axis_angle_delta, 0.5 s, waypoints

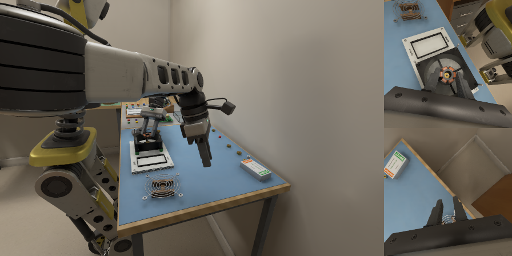R 374 -352 154, 26 -14 -96, -48 -88 0, 25. L 253 31 84, -35 -47 -81, -80 60 0, 38. Base. Camera 190 -723 399, 32 88 -36, 94 -33 5

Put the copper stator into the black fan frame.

right position: 0.0 0.0 0.0
left position: -0.1 0.0 -3.5; rotation: 0.00 0.00 -1.00 1.0; gripper: 2.8
base: 0.0 0.0 0.0
